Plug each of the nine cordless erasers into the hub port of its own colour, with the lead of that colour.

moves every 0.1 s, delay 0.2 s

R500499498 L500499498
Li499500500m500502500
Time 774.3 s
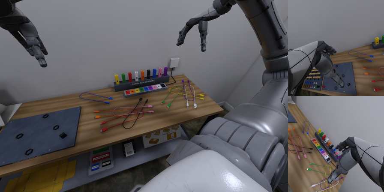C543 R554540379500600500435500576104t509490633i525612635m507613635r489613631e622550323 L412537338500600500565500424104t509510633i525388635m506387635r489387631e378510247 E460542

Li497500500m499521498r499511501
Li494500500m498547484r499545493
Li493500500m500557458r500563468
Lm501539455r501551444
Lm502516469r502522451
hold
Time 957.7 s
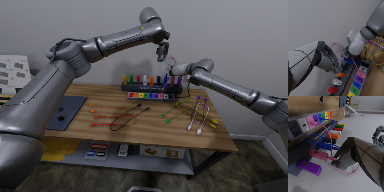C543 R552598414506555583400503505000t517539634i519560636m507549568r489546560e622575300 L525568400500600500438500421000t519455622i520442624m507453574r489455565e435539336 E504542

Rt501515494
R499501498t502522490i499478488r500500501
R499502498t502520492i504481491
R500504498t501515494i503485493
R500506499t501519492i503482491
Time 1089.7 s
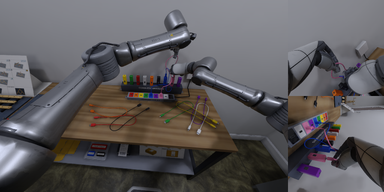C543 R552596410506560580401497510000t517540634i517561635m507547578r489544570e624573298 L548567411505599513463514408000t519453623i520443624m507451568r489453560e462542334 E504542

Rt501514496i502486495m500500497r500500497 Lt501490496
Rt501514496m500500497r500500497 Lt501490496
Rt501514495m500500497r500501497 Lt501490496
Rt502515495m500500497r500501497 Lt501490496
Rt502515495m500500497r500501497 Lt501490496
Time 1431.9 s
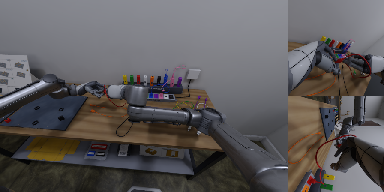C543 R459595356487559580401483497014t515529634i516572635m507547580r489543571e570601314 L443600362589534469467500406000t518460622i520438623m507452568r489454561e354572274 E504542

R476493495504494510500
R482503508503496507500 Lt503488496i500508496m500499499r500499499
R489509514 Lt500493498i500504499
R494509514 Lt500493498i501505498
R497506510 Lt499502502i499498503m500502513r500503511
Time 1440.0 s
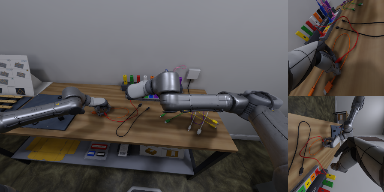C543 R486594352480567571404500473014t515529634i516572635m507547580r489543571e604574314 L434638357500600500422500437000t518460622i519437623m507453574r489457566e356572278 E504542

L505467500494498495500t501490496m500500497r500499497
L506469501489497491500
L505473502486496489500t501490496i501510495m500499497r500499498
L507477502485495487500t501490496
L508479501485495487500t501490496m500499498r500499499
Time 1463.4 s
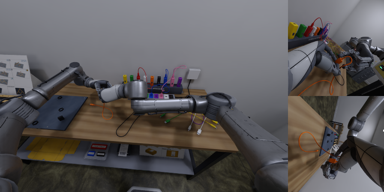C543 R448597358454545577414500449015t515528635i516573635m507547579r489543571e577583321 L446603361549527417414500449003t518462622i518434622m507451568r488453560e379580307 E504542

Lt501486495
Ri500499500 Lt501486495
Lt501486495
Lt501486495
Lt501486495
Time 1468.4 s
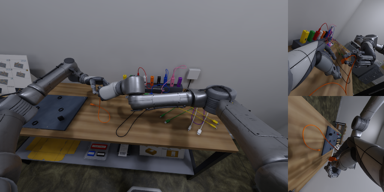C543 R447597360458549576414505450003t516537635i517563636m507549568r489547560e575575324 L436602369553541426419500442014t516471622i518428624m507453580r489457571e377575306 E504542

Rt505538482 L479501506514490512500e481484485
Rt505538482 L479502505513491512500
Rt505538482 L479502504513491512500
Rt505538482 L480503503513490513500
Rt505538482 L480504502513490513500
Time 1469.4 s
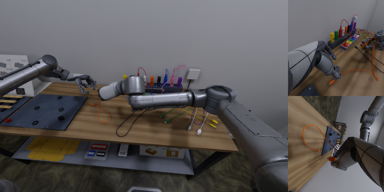C543 R447597360458549576414505450003t516537635i517563636m507549568r489547560e575575324 L413609376539588474444500417014t516471622i518428624m507453580r489457571e358560286 E504542

Rt505538482 L485511501509490516500
Rt505538482 L486513500509490516500
Rt505538482 L488515500509491516500
Rt505538482 L489517500508491516500
Rt505538482 L492520500507491516500
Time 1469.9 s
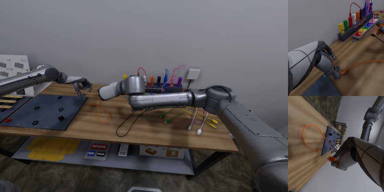C543 R447597360458549576414505450003t516537635i517563636m507549568r489547560e575575324 L404617378516598493459500409014t516471622i518428624m507453580r489457571e354554278 E504542

Rt505538482 L494522500506492513500
Rt505538482 L497522499504495509500
Rt505538482 L499514499e502510504
Rt505538482 L500506499501499502500e501502502
Rt505538482 Le501501502
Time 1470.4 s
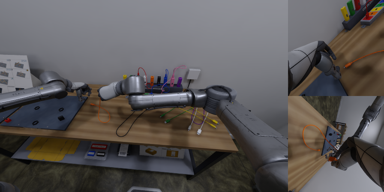C543 R447597360458549576414505450003t516537635i517563636m507549568r489547560e575575324 L401626378501600500467500406014t516471622i518428624m507453580r489457571e353559277 E504542

Rt505538482
Rt505538482
Rt505538482 L501500499t500499500i500501500
Rt505538482 L506509497500499500500
Rt505538482 L512522494t500496499i500504499m500500499r500500499
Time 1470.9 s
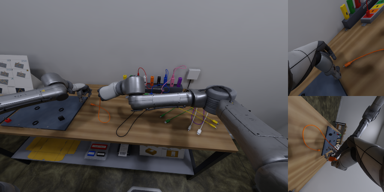C543 R447597360458549576414505450003t516537635i517563636m507549568r489547560e575576324 L401627379500600500468500405014t516471622i518428624m507453580r489457571e353559277 E504542

Rt505538482 L512528494499499500500t500498500i500502500m500500501r501500500
Rt505538482 L506525496t500497499i500503499m500499500r500500499
Rt505538482 L502518498t500500501i500500501m500499501r500500501
Rt505538482 L501512498t500498500i500502500r499500500
Rt505538482 L501506499t500500501i500500501r500500501
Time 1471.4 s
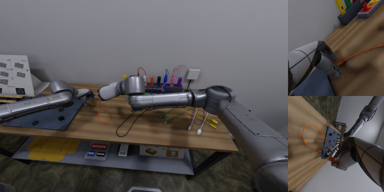C543 R447597360458549576414505450003t516537635i517563636m507549568r489547560e575575324 L405639377500600499469499405010t517468622i518430624m507453580r489457571e355567277 E504542

Rt505538482
Rt505538482 L500501499t500501500i500499500
Rt505538482
Rt505538482
Rt505538482
Rt505538482 Lt500499500
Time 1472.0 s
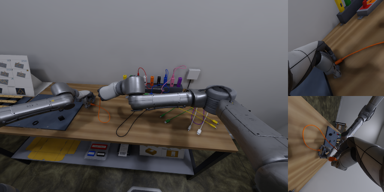C543 R447597360458549576414505450003t516537635i517563636m507549568r489547560e575575324 L405640377500600500469500405010t517468622i518431623m507453580r489457572e355568278 E504542

Rt505538482 Lt501496500i500503501
Rt505538482 Lt501495500
Rt505538482 Lt501495500i500504501
Rt505538482 Lt501495500i501504500
Rt505538482 Lt501495500i501505500
Rt505538482 Lt501495500
Rt505538482 Lt500499499i500501499
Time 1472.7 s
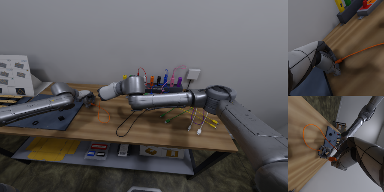C543 R447597360458549576414505450003t516537635i517563636m507549568r489547560e575575324 L405640377500600500469500405000t518461622i519436623m507453580r489457572e355568278 E504542

Rt505538482 Lt500495498i500505498m500500498r500500498
Rt505538482 Lt501491496i501509496m500500496r500500497
R502499499t505538482 Lt501490496i502510496r500500497
R509502505499502500500t505538482 L501496498t501490496m500500497r500500497
R520506512498504500500t505538482 L501490498t501490497m500500497r500500497
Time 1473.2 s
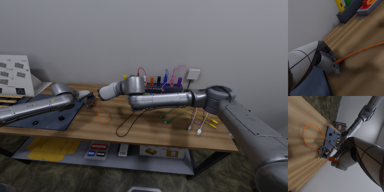C543 R447597360458549576414505450003t516537635i517563636m507549568r489547560e575575324 L405640377500600500469500405000t518459622i519437623m507453577r489456569e355568278 E504542

R531511521498507500500t505538482 L503479498t501490497i501509496m500500497r500500497
R539514527497509500500t505538482 L506470497t501491497m500500497r500500497
R542517530496512501500t505538482 L509466497499500494500t501491496m500500497r500499497
R541517532496514501500t505538482 L510468496496500487500
R538520532495516500500t505538482 L510472496494500483500t501491496m500500497r500499497
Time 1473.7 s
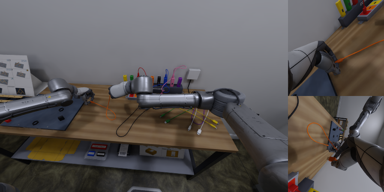C543 R465604373470554579407502464003t516537635i517563636m507549568r489547560e585579321 L407628376505600499469500405000t518459622i519437623m507452571r489456564e354562277 E504542

R536521532494518499500t505538482 L511476495494500482500t501491497m500500497
R532522531494519500500t505538482 L513478495494500482500t501491497m500499497r500499498
R528523529495519500500t505538482 L515480494494501481500t501491497r500499499
R520521524495517500500t505538482 L517482494493501481500t501491496r500498499
R513519519496514500500t505538482 L517484493493500481500t501491496
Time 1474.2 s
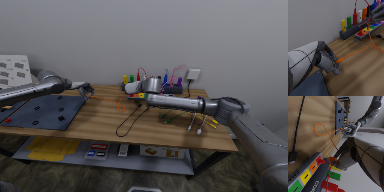C543 R481615388492561579400500490003t516537635i517563636m507549568r489547560e588588316 L414618374533594489469500405000t518459622i519437623m507452568r489454561e353555276 E504542

R507514514498510500500t505538482 L519485493493500481500t501491496e501504503
R504512509499506500500t505538482 L520486492494500481500t500491497
R503507505t505538482 L523486492494501481500t500491497
Rt505538482 L524487491493501482500t500491497
Rt505538482 L526488490493501482500t500491496
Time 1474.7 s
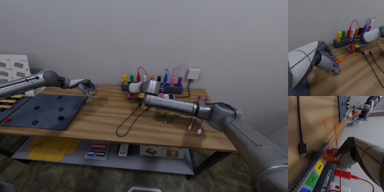C543 R485622395504565576400500506003t516537635i517563636m507549568r489547560e584593315 L426609370564574479468500405000t518459622i519437623m507451568r489453560e353557276 E504542

R500499499500500500500t505538482 L528489489494500481500t500491496
Rt505538482 L533490488494500481500t500491496
Rt505538482 L536490487494500481500t500491496
Rt505538482 L535491487494501484500t500491497
Rt505538482 L532492488495501487500t500491497
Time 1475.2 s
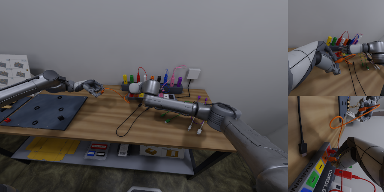C543 R485622395504565576400500506003t516537635i517563636m507549568r489547560e584594315 L441603365582550472468500405000t518459622i519437623m507451568r489453560e354566276 E504542

Rt505538482 L526494490497500490500t500491497e505511506
Rt505538482 L520496492498500493500t500491496e503508503
Rt505538482 L511497495499500496500t500491496
Rt505538482 Lt500491496
Rt505538482 Lt500491496
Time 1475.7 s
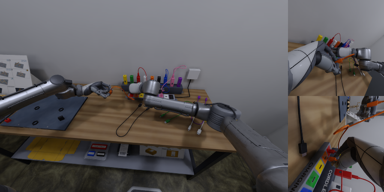C543 R485623395504565576400500506003t516537635i517563636m507549568r489547560e584594315 L452601361589534469467500406000t518459622i519437623m507451568r489453560e355571277 E504542

Rt505538482 L501499499t500491497
Rt505538482 Lt500491497
Rt505538482 Lt500491497
R501499498500501500500t505538482 Lt500491496
R500501498501502499500t505538482 Lt500490496
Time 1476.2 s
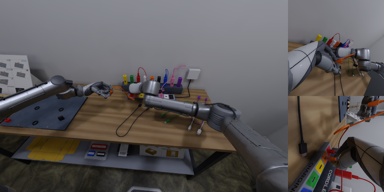C543 R485623395504565576400500506003t516537635i517563636m507549568r489547560e584594315 L453600361589534469467500406000t518459622i519437623m507451568r489453560e355572277 E504542

R500502498501502499500t505538482 Lt500491496
R501503498t505538482 Lt500491496
R501503498500501500500t505538482 Lt500491496
R501503499t505538482 Lt500491497
R501503499t505538482 Lt500491497
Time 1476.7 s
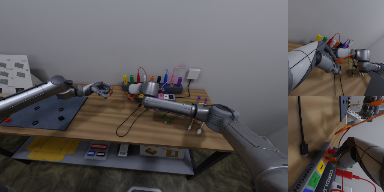C543 R485624395507565576400501509003t516537635i517563636m507549568r489547560e583596314 L453600361589534469467500406000t518459622i519437623m507451568r489453560e355572277 E504542

R501504499t505538482 Lt500491497
R501504499t505538482 Lt500491496
R501504499t505538482 Lt500490496
Rt505538482 Lt500491496
Rt505538482 Lt500491496
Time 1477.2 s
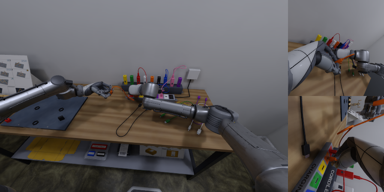C543 R485625395507564576400501509003t516537635i517563636m507549568r489547560e583597314 L452600361589534469467500406000t518459622i519437623m507451568r489453560e355572278 E504542

Rt505538482 Lt500491496
Rt505538482 Lt500491497
R501505499t505538482 Lt500491497
R502507499t505538482 Lt500491497
R502509499t505538482 Lt500491496
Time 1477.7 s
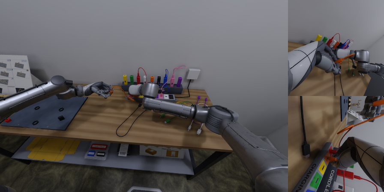C543 R485625395507564576400501509003t516537635i517563636m507549568r489547560e583597314 L453600361589534469467500406000t518459622i519437623m507451568r489453560e355572278 E504542

R502510499499500499500t505538482 Lt500491496
R502511500t505538482 Lt500491496
R502511500t505538482 Lt500491497
R502512500t505538482 Lt500491497
R503513500t505538482 Lt500491497
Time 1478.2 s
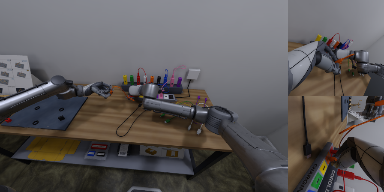C543 R485626396507564577400501508003t516537635i517563636m507549568r489547560e582597314 L452600361589534469467500406000t518459622i519437623m507451568r489453560e355572278 E504542

Rt505538482 Lt500491496
R503506499t505538482 Lt500490496
R502504500t505538482 Lt500491496
R502503500t505538482 Lt500491496
Rt505538482 Lt500491496
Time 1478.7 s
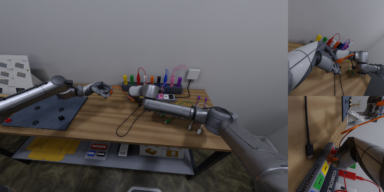C543 R485628395507564577400501508003t516537635i517563636m507549568r489547560e583598314 L453600361589534469467500406000t518459622i519437623m507451568r489453560e355572278 E504542

Rt505538482 Lt500491497
Rt505538482 Lt500491497
Rt505538482 Lt500491497
R502502500t504536483i507465482m500499500 Lt500491496
R502500499t502524491i504477490m500498503r500498504 Lt500491496
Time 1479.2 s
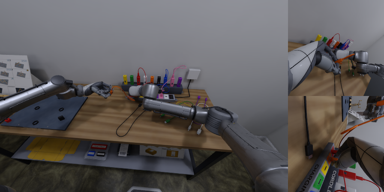C543 R485627395507564576400501508003t516537635i517563636m507549568r489547560e583598314 L453600361589534469467500406000t518459622i519437623m507451568r489453560e355572278 E504542

R502499499t500505498i501496498m500496506r500499505 Lt500491496
Rt499496500i499505500m499499510r500497508 Lt500491497
R501498500m499500508r500498509 Lt500491497
R501496499t499496500i499504500m500502504r500499508 Lt500491497
R500494499t500498500m500501503r500500506 Lt500491496
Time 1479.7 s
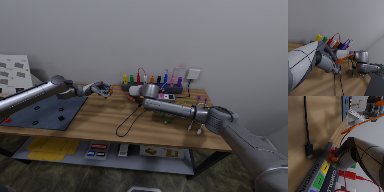C543 R485627395507565576400501509007t516534634i516568636m507546578r490543571e583597314 L453600361589534469467500406000t518459622i519437623m507451568r489453560e355572278 E504542

R500493499 Lt500490496
R500492499r499500501 Lt500491496
R501492499r500500498 Lt500491496
R501493499i500499500r500500497 Lt500491496
Lt500491497
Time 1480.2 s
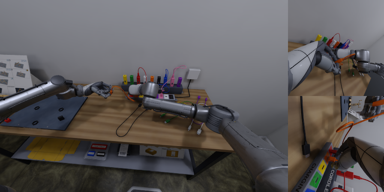C543 R485624395507565576400501508010t516532634i516570636m507547580r489543574e583595314 L453600361589534469467500406000t518459622i519437623m507451568r489453560e355572277 E504542

Lt499491497
Ri500499500r500500499 Lt499491497
Lt500491496
R502499498t500503500i500496500 Lt500491496
R502498498t501505500i501494500 Lt499491496
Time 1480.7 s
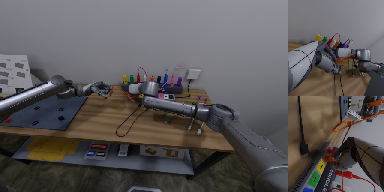C543 R485623395508565576400502509009t516532634i516568636m507547580r489543571e583595315 L453600361589534469467500406000t518459622i519437623m507451568r489453560e355572277 E504542

R502498498t501505500i501494500 Lt499491497
Rt501505500i501494500 Lt499491497
Rt501505500i500498500 Lt499491497
R501499499t501506498i501492497m500500499 Lt499491496
Rt501512496i502485495m500500496r500500497 Lt499490496
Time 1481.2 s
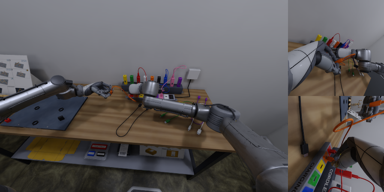C543 R486623395508565576400502509001t516538635i517563636m507547580r489543571e584595315 L453600361589534469467500406000t518459622i519437623m507451568r489453560e355572278 E504542

Rt502515495i503483494 Lt499490496
Rt501512496i502486495m500500497r500500497 Lt499491496
Rt501513496i502486495m500500497r500500497 L501499499t499491496
Rt502516495i503484494m500500497r500500497 Lt499491496
Rt502518494i504481493m500500497r500500497 Lt499491497
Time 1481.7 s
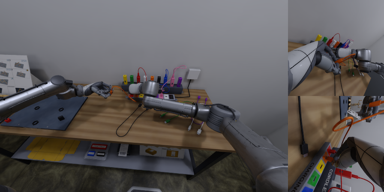C543 R486623395507565576400501509000t517539634i517560636m507547576r489543567e584595315 L453600361589534469467500406000t518459622i519437623m507451568r489453560e355572278 E504542

Rt502520493i504479492m500500497r500501497 Lt499491497
Rt502521492i503476490m500500497r500501497 Lt499491497
Rt502522491i499473488m500500497r500501497 Lt499491496
Rt502522491m500500497r500501498 Lt499490496
Rt502523491m500501497 Lt499490496
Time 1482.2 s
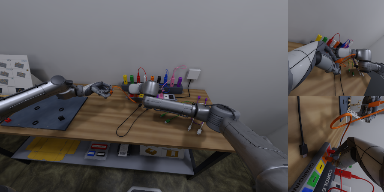C543 R485623394507565576400501509000t517540634i519561637m507548570r489545562e584595315 L453601361589534469467500406000t518459622i519437623m507451568r489453560e355572278 E504542

Rt502523491r500502499 Lt499491496
Rt502523491 Lt499491496
Rt502523491 Lt499491496
Rt503526489i503471486 Lt499491497
R500501499t503528488i503469485 Lt499491497
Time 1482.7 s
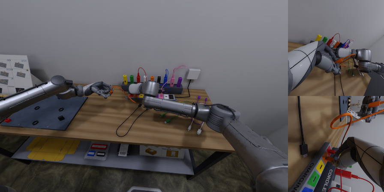C543 R485623394507565576400501508000t517540634i520561637m507549568r489547560e584595315 L453601361589534469467500406000t518459622i519437623m507451568r489453560e355572278 E504542

R499503499t503528488i504469485 Lt499491497
R499505499t503526488 Lt499491496
R501506499t503526488 Lt499490496
R502508499t503527488 Lt499490496
R503510500t503527488 Lt499491496
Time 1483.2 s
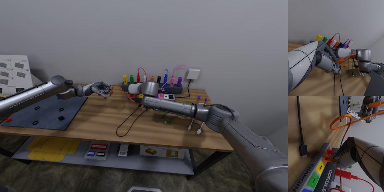C543 R484623395507564576400501508000t517542634i518558635m507549568r489547560e583595315 L453600361589534469467500406000t518459622i519437623m507451568r489453560e355572278 E504542

R503514501t503527488 Lt499491496
R503517501t503527488 Lt499491496
R504520501t503527488 Lt499491497
R504523502t503527488 Lt499491497
R503520501t503527488 Lt499491497
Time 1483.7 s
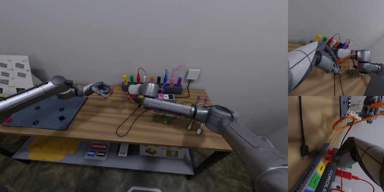C542 R485625395507563577400501508000t517542634i518557635m507549568r489547560e583597315 L452601362589534469467500406000t518459622i519437623m507451568r489453560e355572279 E504542

R503518501t503527488 Lt499491496
R502511501t503527488 Lt499490496
R501504500t503527488 Lt499490496
R501503500t503527488 Lt499491496
Rt503527488 Lt499491496
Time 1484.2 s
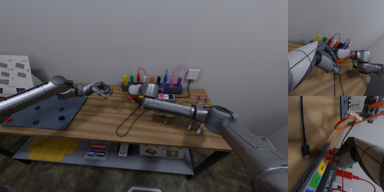C543 R485624395507564576400501508000t517542634i518557635m507549568r489547560e583596315 L452601361589534469467500406000t518459622i519437623m507451568r489453560e356572279 E504542

Rt503527488 Lt499491496
Rt503527488 Lt499491497
Rt503527488 Lt499491497
R501503499t503526489i505474487 Lt499491497
R501501499t501516493i503484492m500500502r500499502 Lt499491496
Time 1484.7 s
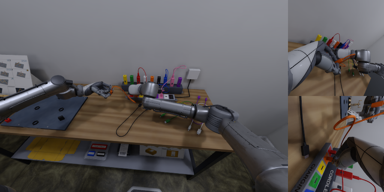C543 R485624395507564576400501509000t517542634i518557635m507549568r489547560e583596315 L453600361589534469467500406000t518459622i519437623m507451568r489453560e355572278 E504542

R500499498t499499498i500502498m500499508r500497507 Lt499490496
R500498497t498489500i499513500r500498507 Lt499490496
R500497496t498488501i498514501r500499506 Lt499491496
R501496494t498489501i498514501m500500503r500499505 Lt499491496
R501493492t499496501i499505501 Lt499491497
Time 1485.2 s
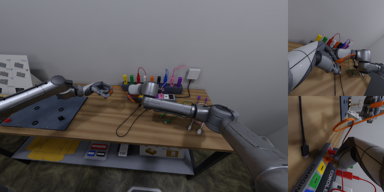C543 R485624394508565576400502509008t516533634i517568635m507548576r489544568e583596314 L453600361589534469467500406000t518459622i519437623m507451568r489453560e355572277 E504542

R503488487i500501500m500500502 Lt499491497
R505482481t500501500i500498500m500500502 Lt499491497
R509474471 L501499499t499490496
R511468462i500499500m500500502 Lt499490496
R511466457e519487499 Lt499491496
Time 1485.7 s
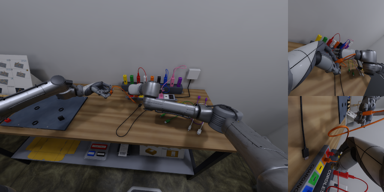C543 R486617386507564576400501508014t515529634i516572635m507547579r489543571e588594314 L453600361589534469467500406000t518459622i519437623m507451568r489453560e355572277 E504542

R509467455500500500500 Lt499491496
R505469454500499501500 Lt499491496
R501470453501499503500 Lt499491497
R495471453501498505500 Lt499491497
R488473454502496506500 Lt499491497
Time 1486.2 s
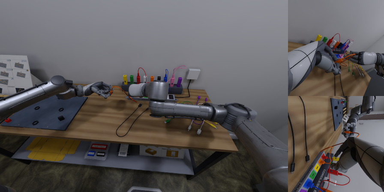C543 R490601363505564577400499507014t515530634i516572635m507547580r489543571e595590313 L452601361589534469467500406000t518459622i519437623m507451568r489453560e355572278 E504542

R479475457503495508500 Lt499490496
R470478463503494510500 Lt499490496
R461483474504493512500 Lt499491496
R455488486505493513500 Lt499491496
R454497504505493513500 Lt499491496
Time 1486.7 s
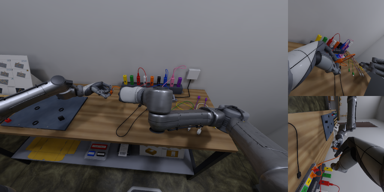C543 R477589344488559580401484498014t515530634i516572635m507547580r489543571e587595314 L452601361589534469467500406000t518459622i519437623m507451568r489453560e355572278 E504542

R458505517504493511500 Lt498491497
R469511524503495507500 Lt498491497
R480512524 Lt498491497
R489511521 Lt498490496
R494509516500500501500 Lt498490496
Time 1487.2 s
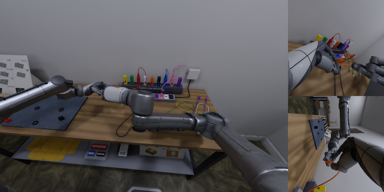C543 R457592353473552581405470488014t515530634i516572635m507547580r489543571e575604312 L453601361589534469467500406000t518459622i519437623m507451568r489453560e356572278 E504542

R497507512 Lt498490496
R498505509 Lt498491496
R500503505 Lt498491496
Lt498491496
Lt498491496
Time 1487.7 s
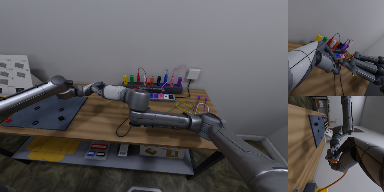C543 R455595358473552581406469488014t515530634i516572635m507547580r489543571e573605311 L453601361589534469467500406000t518459622i519437623m507451568r489453560e355572278 E504542

Lt498491497
R500499499501500500500t500502500i500498500 Lt498491497
R499498502503501501500t501504500i500495500 Lt498491497
R498498503505501502500t501504500 Lt498490496
R498498502504501502500t501504500i501495500 Lt498490496
Rt501504500i501495500 Lt498490496
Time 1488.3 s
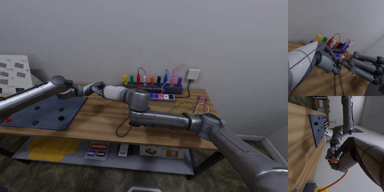C543 R455595359473550582406469488009t516532634i516569636m507547580r489543571e572607310 L453601361589534469467500406000t518459622i519437623m507451568r489453560e355572278 E504542

Ri501495500 Lt498490496
Rt500504500i500495500 Lt498490496
Rt500499500i500495500 Lt498490496
Rt500501500i500498500 Lt498491496
Rt501510497i502491496m500500498r500501498 Lt498491496
